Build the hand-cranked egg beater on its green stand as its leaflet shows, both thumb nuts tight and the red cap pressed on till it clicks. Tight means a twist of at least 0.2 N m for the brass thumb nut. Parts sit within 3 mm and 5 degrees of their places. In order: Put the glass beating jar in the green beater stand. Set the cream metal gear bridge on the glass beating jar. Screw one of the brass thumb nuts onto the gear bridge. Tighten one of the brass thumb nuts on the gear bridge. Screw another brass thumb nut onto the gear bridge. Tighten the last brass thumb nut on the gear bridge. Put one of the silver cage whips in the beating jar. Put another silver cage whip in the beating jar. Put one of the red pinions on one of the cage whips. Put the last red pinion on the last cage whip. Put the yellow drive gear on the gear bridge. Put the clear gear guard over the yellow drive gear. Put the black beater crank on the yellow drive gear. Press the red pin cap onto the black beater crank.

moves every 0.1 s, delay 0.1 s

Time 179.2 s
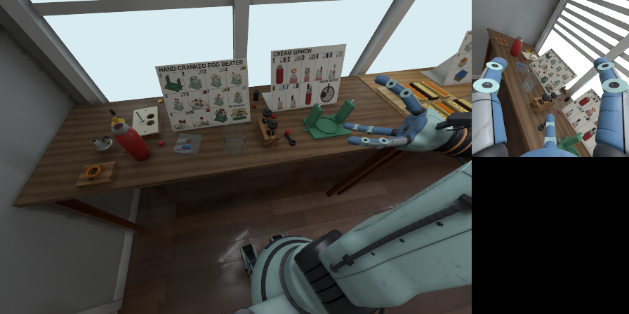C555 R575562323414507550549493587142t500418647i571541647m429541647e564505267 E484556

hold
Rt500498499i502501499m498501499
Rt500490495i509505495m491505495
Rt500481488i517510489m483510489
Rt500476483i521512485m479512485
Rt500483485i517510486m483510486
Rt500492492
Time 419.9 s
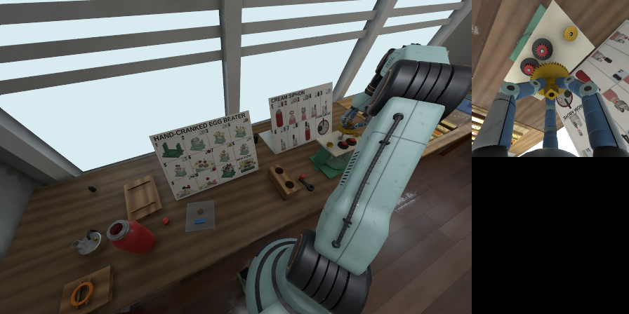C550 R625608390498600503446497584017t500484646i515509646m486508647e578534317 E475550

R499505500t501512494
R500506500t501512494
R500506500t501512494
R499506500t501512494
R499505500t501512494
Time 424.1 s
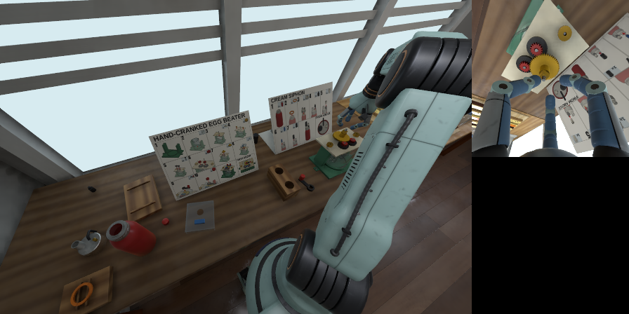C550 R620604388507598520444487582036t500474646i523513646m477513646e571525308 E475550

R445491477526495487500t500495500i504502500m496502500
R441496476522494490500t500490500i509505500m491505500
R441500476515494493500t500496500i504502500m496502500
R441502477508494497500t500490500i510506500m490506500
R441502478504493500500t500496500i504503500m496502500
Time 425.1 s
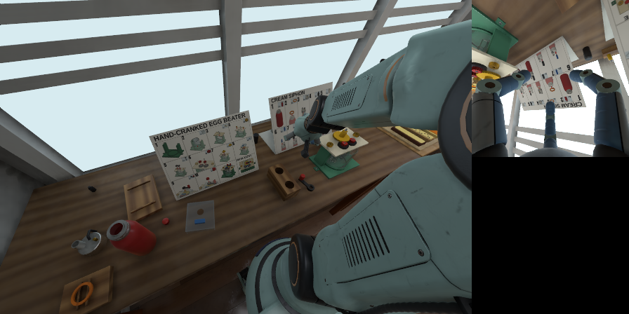C550 R559602366510579560425466557075t500454646i539522647m461522647e540504259 E475550

R442508479497492505500t500497500i503502500m497502500
R442509477496492506500t500489500i510505500m490505500
R443509476496492506500t500497500i503502500m497502500
R442510475495491506500t500489500i510505500m490505500
R443511473494491506500t500497500i503502500m497502500
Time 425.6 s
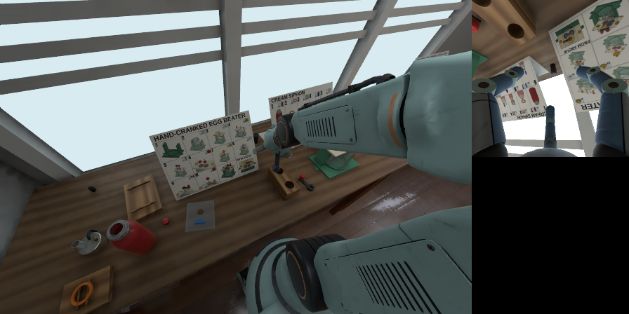C550 R528607353494582557421462548094t500445646i548527647m453528647e543504249 E475550

R444512472493492505500t500490500i509505500m491505500
R445513470491492504500t500498500i502501499m498501499
R446515469490492503500t500490500i509505499m491505499
R449516467491492503500t500497500i502501500m498501500
R452518465491492502500t500490500i510506500m490506500
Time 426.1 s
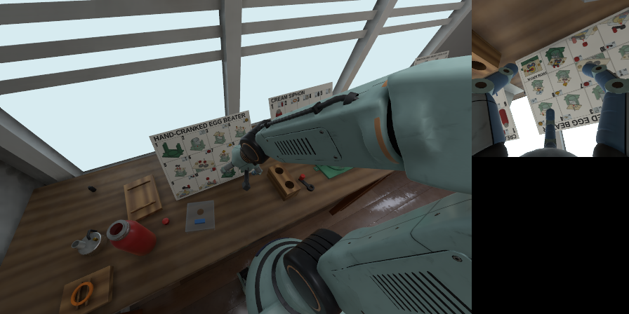C550 R499613337481588544417462541117t500433647i557533646m443533647e548504251 E475550

R454521463491493500500t500496500i501501500m499501500
R454524462489493497500t500489500i509506500m491506500
R457526462487494494500t500498500i501501500m499501500
R459531463484495490500t500492499i510505499m490505499
R462534467483496488500t500493499i507504499m493504499
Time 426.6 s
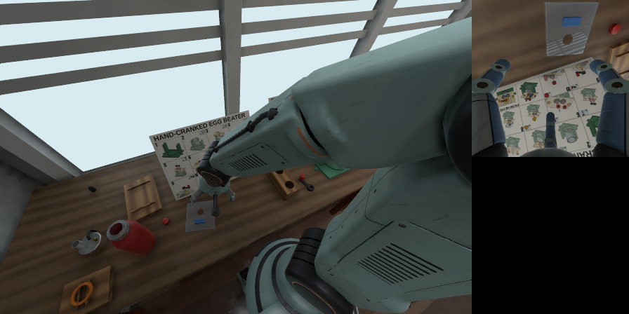C550 R475626316483595525411474538135t500424647i565538647m435538647e539504264 E475550

R468538473484497488500
R476540478486498490500
R486533487490499494500
R494524495494499497500
R498514499
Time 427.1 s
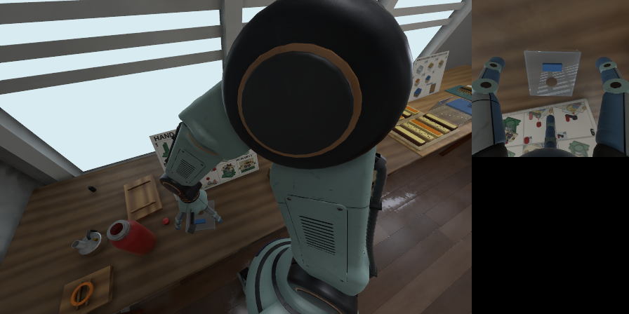C550 R463643304499600502407498537142t500416646i573542646m427542646e513512278 E475550

hold
hold
hold
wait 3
R500506501500501500500
R499512501500502500500
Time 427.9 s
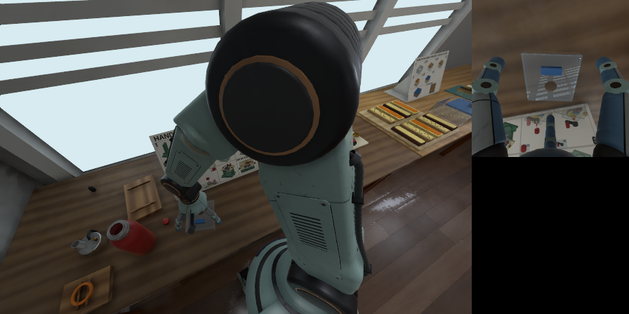C550 R463647303500600500407500537142t500416646i573542646m427542646e509514280 E475550

R498515502500502499500
R499515501500502499500
R499513501
R500512500
R500511500
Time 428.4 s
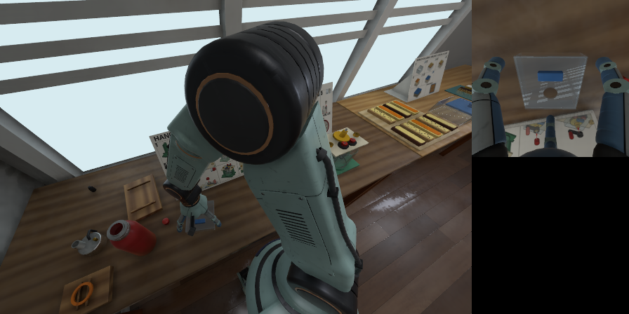C550 R462653304501600500408501540142t500416646i573542646m427542646e503517283 E475550

R500510500
R500506500
hold
hold
Rt500507501i494496501m507496501
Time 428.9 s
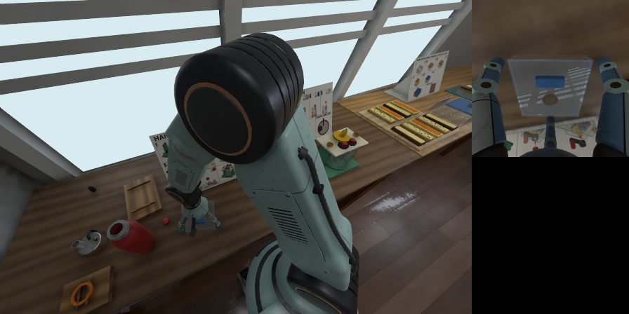C550 R462658304501600500408501540142t500416646i573542646m427542646e500520285 E475550

Rt500514501i489493501m512493501
Rt500513500i489494500m511494500
Rt500509500i490494500m509495500
Rt500502501i497498501m502498501
Rt500505503i488493503m512493503
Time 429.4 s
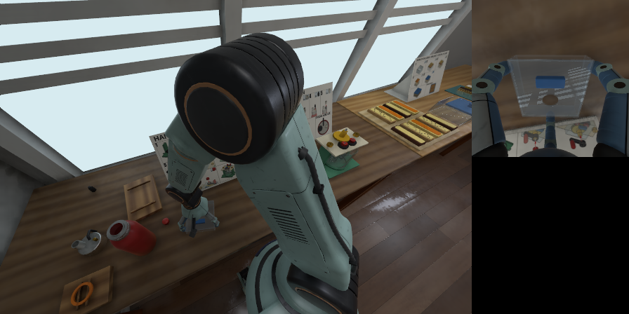C550 R462658304501600500408501540128t500428646i562536646m438536646e500520285 E475550

Rt500513503i478487503m522487503
Rt500517503i475485503m525486502
hold
hold
R502488501
R505476503
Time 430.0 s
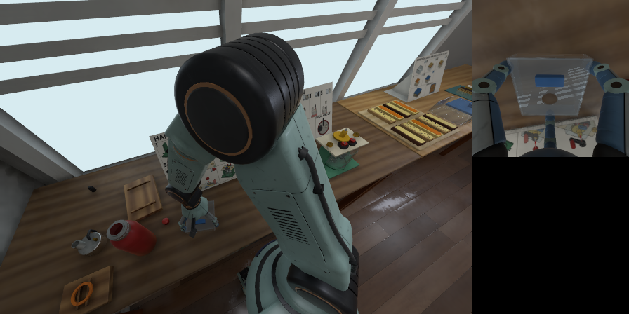C550 R462658304501600500408501539125t500428648i561535647m440534648e500520285 E475550

R516465508500499500500
R528460513
R539459518500498499500
R546464521501497498500
R551470525500497498500
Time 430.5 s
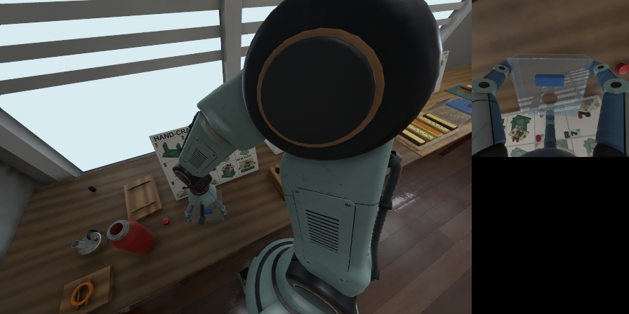C550 R473640309501600500407501538124t500428648i561535647m440534648e519510279 E475550

R553477526500498499500i477485502
R554482526500498499500
R557484527500497499500
R557486527500497499500
R557487528500497499500
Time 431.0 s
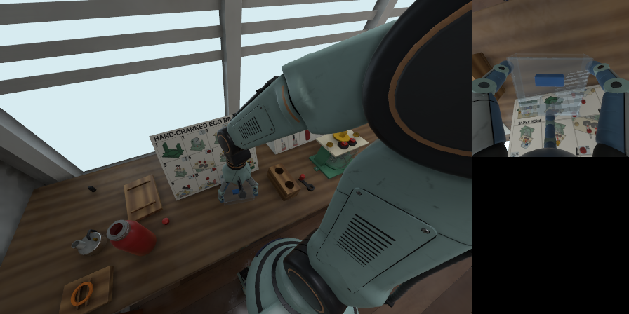C550 R502627323501600500406501533124t500428648i561534647m440534648e536505270 E475550

R556487528500497498500
R556487528501497498500
R557486528501497499500
R558486528501497499500
R558485528501497498500
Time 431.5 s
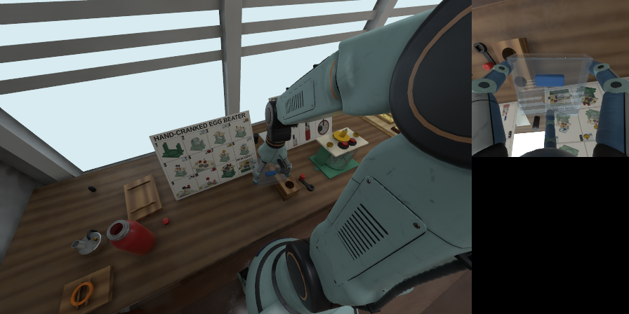C550 R529621337500600500404501528124t500428648i561534647m440534648e540505269 E475550

R557485528500497498500
R557485528500498499500i477484502
R558485529500498499500
R558485528501497498500
R557486528501497498500
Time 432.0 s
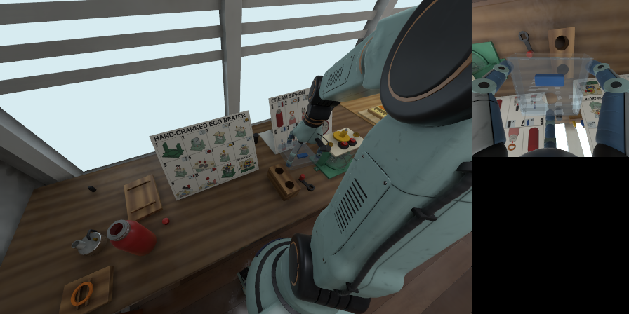C550 R563612353500600500403500523124t500428648i561534647m441534648e545507279 E475550

R557486528500497499500
R558486529500497499500
R557486528501497499500
R557487528501497499500
R558488528
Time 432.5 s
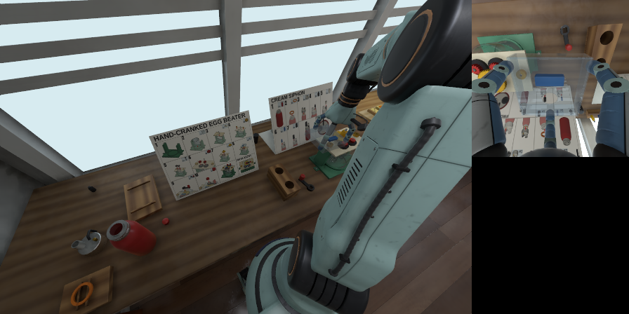C550 R593604368501600501401501517124t500428648i562534647m441534648e556512294 E475550

R557491528500498499500m521487502
R554496527500497499500
R548504524501497499500
R534517516
R518527508
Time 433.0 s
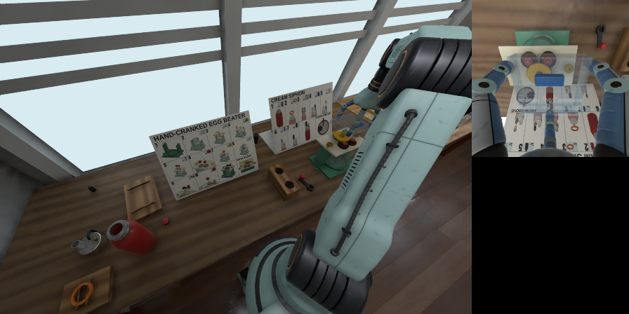C550 R620600381501600500401501513124t500428648i562534647m441533648e573526310 E475550

R506527504
R501521501
R499512500
hold
R500500500
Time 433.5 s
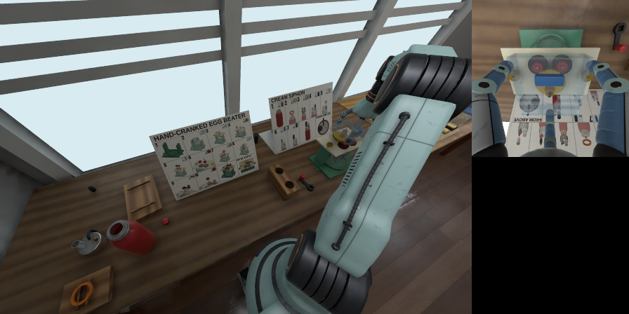C550 R627612384502600501401501512124t500428648i562534647m441533648e577531314 E475550

hold
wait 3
R499500501
R498501503500499500500t501517502i476483501
R498503504
R499504502
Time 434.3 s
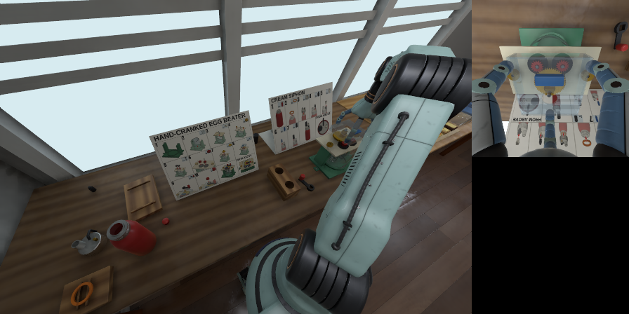C550 R627612385502600501401502511124t500428648i562534647m441533648e577531314 E475550

R500505501
R500505500
R500505500
R500504500
R500505500
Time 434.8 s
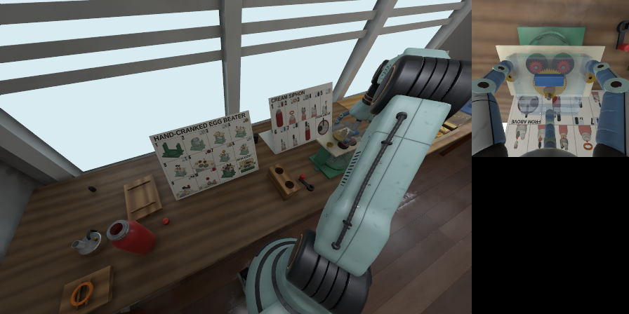C550 R627615386502600501401502511124t500427648i562533647m441533648e577532315 E475550

R500505500
R500505500
R500505500
R500505500
R500504500
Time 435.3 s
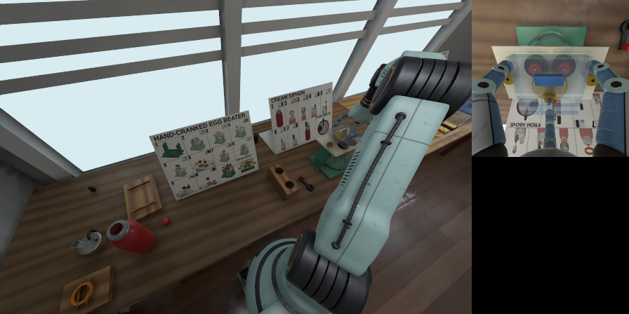C550 R627618386502600501401502511124t500427648i562533647m441533648e578533316 E475550

R500504500
R500505500
R500506500
R500505500t501517503i477483502m520487501
R500505500t501517503
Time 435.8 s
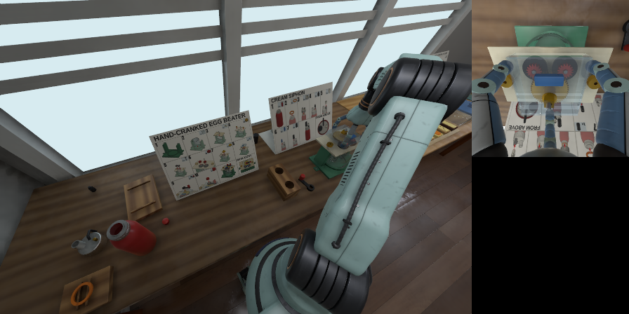C550 R627621386502600501401502511124t500427648i562533647m441533648e578533316 E475550

R500505499t501518503
R500505500t501518503
R500505500t501518503
R500504500t501518503
Rt501518503
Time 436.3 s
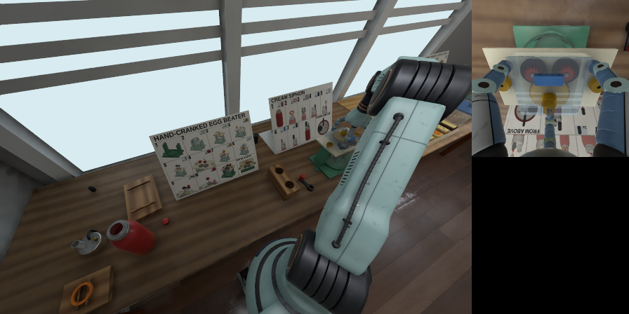C550 R627623386502600501401502511124t500427648i562533647m441532648e578534317 E475550

R500500500t501518503
Rt501519503
Rt502519503
Rt502519503
Rt502519503
Rt502519503
Rt501511502i486490502m512493501
Rt500502501i498498501m502499501
Rt500498500i501501500m499501500
Rt500497500i503502500m497501500
Rt500493499i507504500m493504500
Ri507506499m491506499
Ri504504499m494505499
Rt500500501
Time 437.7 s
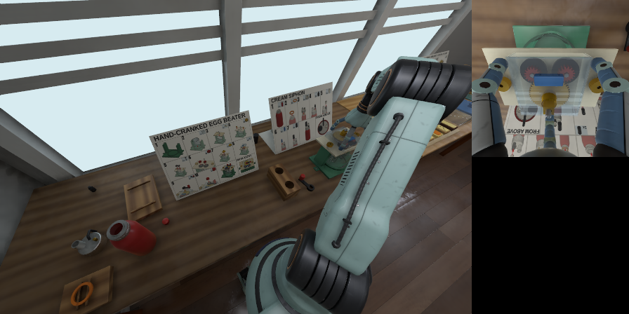C550 R627623386502600501401502511142t500419647i569538647m433537648e578534317 E475550

Rt500501500i500501500
Rm499501500
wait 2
R500489500
R499478499
R497473497501501499500
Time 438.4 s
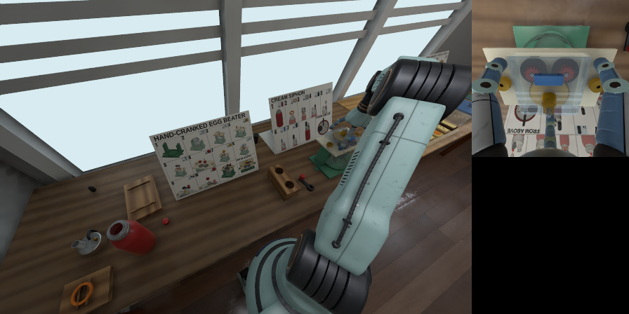C550 R627622386502600501401502511142t500419647i570540647m429540647e578534316 E475550

R493476493503502498500
R485484485507504497500
R477494477510507497500t500506500i495497500m505498499
R474502473510508497500t500512500i490494500m510495499
R474507473509508498500t500512500i490495500m509495500
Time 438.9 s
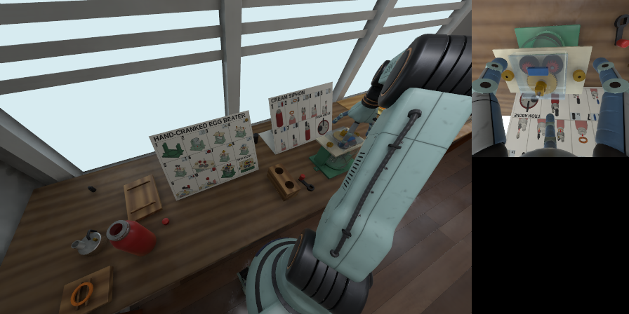C550 R621612380506599511402504518142t500421647i569539647m431539647e570522305 E475550

R475510474508509499500t500509500i491495500m510494500
R475511474506509500500t500506500i490495500m510494500
R476513475505509501500t500504500i491495500m510495500
R476515475503510502500t500505500i491495500m510495500
R478516476501511503500t500506500i491494500m510494500
